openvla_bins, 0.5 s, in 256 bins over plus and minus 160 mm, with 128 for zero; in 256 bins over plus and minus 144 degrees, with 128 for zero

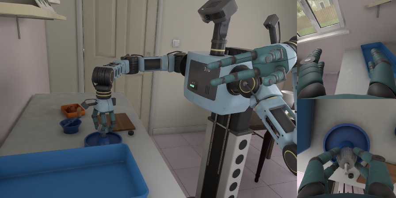R -186 119 906, -6 95 31, -63 -28 73, 28, tips 19 -22 130, 19 23 131, -19 23 131, -19 -23 130. L 172 -52 422, -89 29 -36, -39 -6 92, 112, tips 19 66 131, 19 -66 131, -19 -66 131, -19 66 131. Base. Camera 495, 7 -95 -31

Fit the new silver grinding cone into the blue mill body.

127 137 131 128 128 128 30 128 128 128 128 128 128 128 128 127 128 128 128 128 128 128 128 128 128 255 128 128 128 128 128 128 128 128 128 128 128 128 128 128 128
